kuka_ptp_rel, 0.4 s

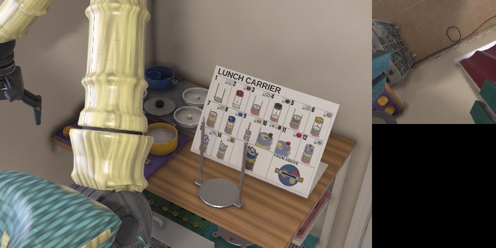R joints 156 30 1 118 -43 -44 56, 628 -378 1198, 1 -1 -100, 57 82 0, 112. Torso joints 815. Base. Camera -419 129 1985, 54 -60 -59, -73 -68 2

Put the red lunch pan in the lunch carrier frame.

PTP_REL {A1 -0.18, A2 -0.04, A3 0.10, A4 -0.15, A5 0.05, A6 -0.05, A7 -0.01}
GRIP(112.0)
SET_base({forward 26.0, left -0.5, turn_left -2.31})
